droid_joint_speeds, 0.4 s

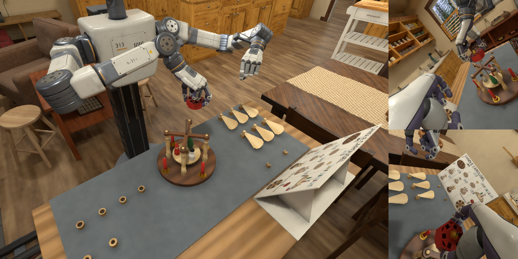R joints 94 20 -78 107 69 -78 53, 502 62 283, 0 1 -100, 81 58 0, 53, tips 15 11 124, 23 79 125, 7 79 125, -10 42 56, -22 42 51. L joints 37 66 -14 102 114 -70 -39, 517 295 290, 19 -36 -91, -43 81 -41, 18, tips 17 -24 107, 17 -70 108, 7 -44 74, -10 -40 66, -21 -39 59. Torso joints 702. Base. Camera 1019 -356 746, -57 46 -68, 61 79 2

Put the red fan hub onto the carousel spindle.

[-0.04, 0.34, -0.02, 0.01, 0.00, 0.04, -0.09, 0.60, 0.000, 0.000, 0.000, 0.000, 0.000, 0.000, 0.000, 0.000, 0.000, 0.000, 0.000, 0.000, 0.000, 0.000, 0.000, -0.02, 0.00, 0.01, 0.00, 0.01, 0.01, -0.02, 0.81, 0.000, 0.000, 0.000, 0.000, 0.000, 0.000, 0.000, 0.000, 0.000, 0.000, 0.000, 0.000, 0.000, 0.000, 0.000, 0.003, 0.000, 0.000, 0.000]
